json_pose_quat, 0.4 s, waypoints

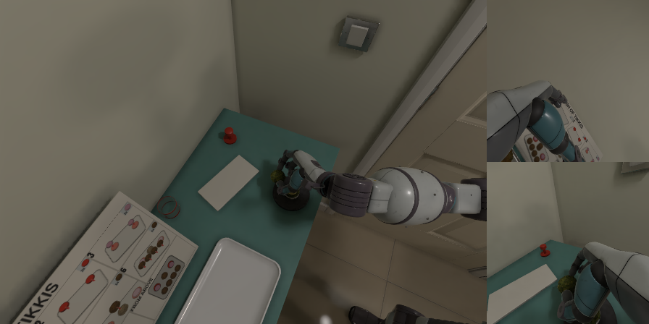R 666 -236 75, 57 21 -79, 35 -94 0, 21, tips 24 29 134, 25 86 135, 9 56 80. L 640 442 250, 60 -79 10, -78 -61 -14, 119, tips 21 13 152, 30 -130 154, 6 -130 154. Base. Camera 578 120 767, 26 -44 -86, -89 -45 -4
{"right": {"position": [0.666, -0.236, 0.075], "rotation": [0.055, -0.932, -0.169, -0.316], "gripper": 0.021, "thumb": [0.024, 0.029, 0.134], "index": [0.025, 0.086, 0.135], "middle": [0.009, 0.056, 0.080]}, "left": {"position": [0.640, 0.442, 0.250], "rotation": [0.284, 0.577, -0.339, 0.687], "gripper": 0.119, "thumb": [0.021, 0.013, 0.152], "index": [0.030, -0.130, 0.154], "middle": [0.006, -0.130, 0.154]}, "base": [0.000, 0.000, 0.000]}

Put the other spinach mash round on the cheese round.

{"right": {"position": [0.615, -0.235, 0.062], "rotation": [0.056, -0.933, -0.169, -0.313], "gripper": 0.006, "thumb": [0.024, 0.035, 0.132], "index": [0.026, 0.081, 0.134], "middle": [0.009, 0.056, 0.079]}, "left": {"position": [0.641, 0.442, 0.250]}}
